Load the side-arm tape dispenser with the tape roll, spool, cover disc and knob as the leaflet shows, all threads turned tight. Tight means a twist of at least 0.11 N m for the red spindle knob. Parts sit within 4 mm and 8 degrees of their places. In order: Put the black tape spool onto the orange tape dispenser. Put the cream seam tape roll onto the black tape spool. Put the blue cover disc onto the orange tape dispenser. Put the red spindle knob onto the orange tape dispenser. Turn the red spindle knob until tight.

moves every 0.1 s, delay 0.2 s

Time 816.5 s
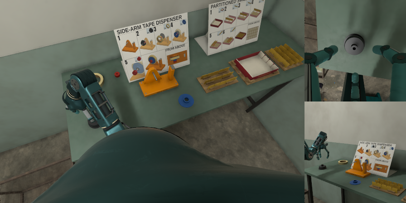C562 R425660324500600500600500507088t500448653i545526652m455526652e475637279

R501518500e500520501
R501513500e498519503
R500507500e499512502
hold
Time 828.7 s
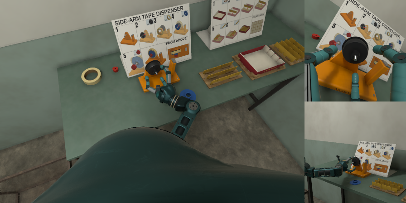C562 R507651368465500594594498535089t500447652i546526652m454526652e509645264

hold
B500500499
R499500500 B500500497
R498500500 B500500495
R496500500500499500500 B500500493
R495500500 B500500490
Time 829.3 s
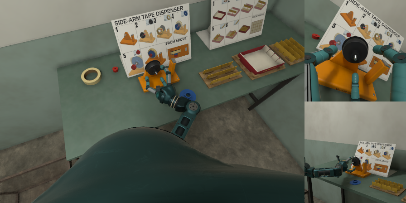C562 R507651368465500594594498535089t500447652i546526652m454526652e509645264

R493499501500499500500 B500500488
R491500501500498500500 B500500486
R489500500500497500500 B500500484
R488500500500497500500 B500500482
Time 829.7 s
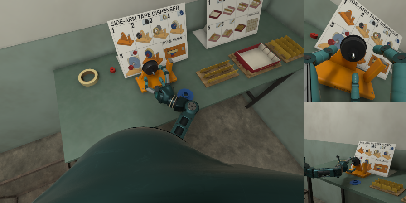C562 R505651368464500593593498536089t500447652i546526652m454526652e508645264

R486500500500497500500 B500500481
R484500500500497500500 B500500480
R482500499500496500500 B500500478
R480500499500496500500 B500500477
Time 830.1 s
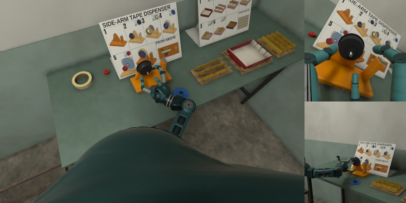C562 R499651368460500592592498540089t500447652i546526652m454526652e507645264

R479500499500496500500 B500500477
R479500498500495500500 B500500477
R478500498500495500500 B500500476
R478500497500495500500 B500500476
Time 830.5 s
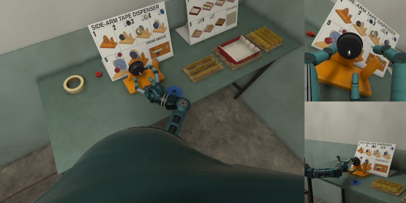C562 R491651368455500589589498545089t500447652i546526652m454526652e506645264

R478500497500495500500 B500500477
R478500497500495500500 B500500478
R478500496500496500500 B500500478
R479500496500496500500 B500500479
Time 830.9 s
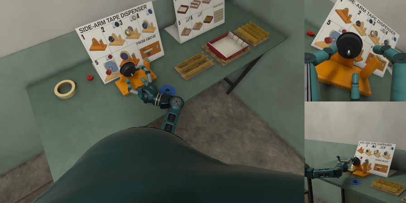C562 R481651367449500586586498551089t500447652i546526652m454526652e504646264

R480500496500495500500 B500500480
R481499496500495500500 B500500482
R481500496500496500500 B500500484
R483500496500496500500 B500500486
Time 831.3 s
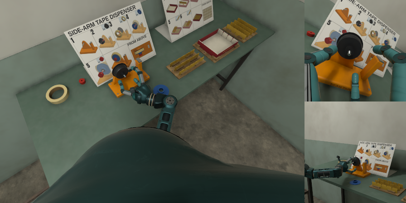C562 R472651365443500582582498557089t500447652i546526652m454526652e502646264

R485500496500497500500 B500500488
R487500496500497500500 B500500490
R488500496500497500500 B500500493
R490500497 B500500495
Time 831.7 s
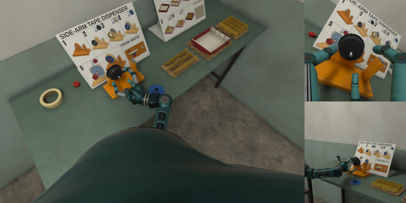C562 R464650363439500579579498561089t500447652i546526652m454526652e501646264

R493500498500498500500
R497500499500499500500
R499499497 B502500500
R500500494 B505500500
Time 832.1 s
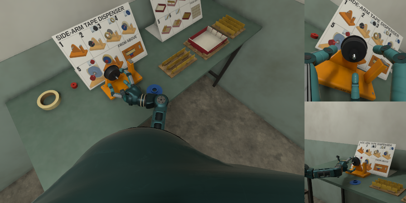C562 R460651362436500577577498564089t500447652i546526652m454526652e500646264

R500500493 B507500500
R500501492 B509500500
R501501489 B511500500
R503500488 B513500501
